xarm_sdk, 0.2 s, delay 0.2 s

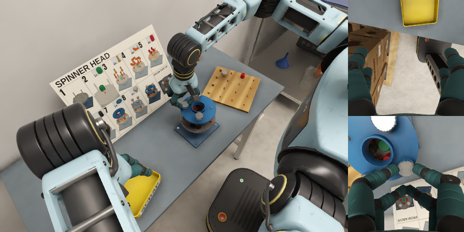R 448 27 161, 7 -4 -100, 52 85 0, 17, tips 19 -17 130, 19 16 130, -19 5 126, -19 -4 126. L 351 390 316, 0 0 -100, 0 -100 0, 112, tips 19 66 131, 19 -66 131, -19 -66 131, -19 66 131. Base. Camera 184 406 739, 36 -44 -82, -82 -57 -5
right.set_servo_cartesian([447.6, 26.9, 161.3, 179.9, 4.7, 148.6])
right.set_gripper_position(126)
right.move_thumb(18.6, -16.5, 129.5)
right.move_index(18.6, 16.3, 130.5)
right.move_middle(-18.6, 5.2, 125.7)
right.move_ring(-18.6, -3.7, 125.6)
left.set_servo_cartesian([351.0, 389.5, 316.0, 179.9, 0.1, 0.0])
left.set_gripper_position(850)
left.move_thumb(18.6, 66.1, 131.1)
left.move_index(18.6, -66.1, 131.0)
left.move_middle(-18.6, -66.1, 131.0)
left.move_ring(-18.6, 66.1, 131.0)
base.move(0.0, 0.0, 0.0)

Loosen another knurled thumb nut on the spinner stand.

right.set_servo_cartesian([446.4, 46.4, 161.8, 180.0, 4.6, 215.7])
right.set_gripper_position(12)
right.move_thumb(18.5, 21.4, 103.6)
right.move_index(18.6, -33.8, 82.5)
right.move_middle(-18.6, -32.8, 88.7)
right.move_ring(-18.6, 33.4, 88.6)
left.set_servo_cartesian([350.9, 389.4, 315.8, 179.9, 0.2, 0.0])
